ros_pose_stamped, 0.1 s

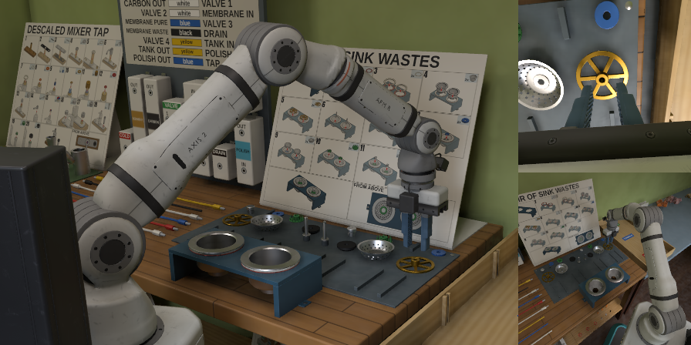R 516 -444 54, 0 0 -100, -40 -92 0, 28. Camera -828 -525 618, 92 27 -29, 27 -96 -5
pose: {position: {x: 0.5156, y: -0.4440, z: 0.0535}, orientation: {x: -0.979, y: 0.203, z: -0.002, w: 0.000}}
gripper: {position: 0.0277}

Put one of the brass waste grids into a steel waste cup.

pose: {position: {x: 0.5191, y: -0.4417, z: 0.0284}, orientation: {x: -0.979, y: 0.204, z: -0.003, w: -0.001}}
